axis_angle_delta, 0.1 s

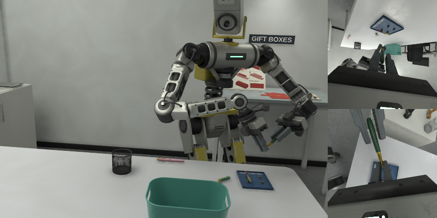R 421 -78 116, 37 39 -84, 93 -10 37, 7. L 416 -10 149, 10 -86 -50, 99 3 14, 18. Base. Camera 1198 -893 528, -87 42 -25, 43 90 3

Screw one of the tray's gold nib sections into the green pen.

right position: 0.0 0.0 0.0; gripper: 0.0
left position: 0.0 0.0 0.0; rotation: -0.09 0.86 0.50 28.0
base: 0.0 0.0 0.0
